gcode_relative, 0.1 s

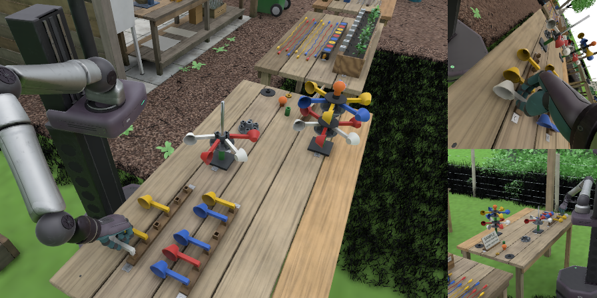R 288 -408 50, 20 -5 -98, 25 97 0, 7, tips 15 36 124, 23 58 125, 6 58 124, -10 41 64, -21 40 57. Base. Camera 662 -798 827, -15 73 -66, 97 22 2

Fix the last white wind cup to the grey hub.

G91 G1 X0.8 Y-0.4 Z10.7 A0.0 B0.0 C-0.5 S0.0
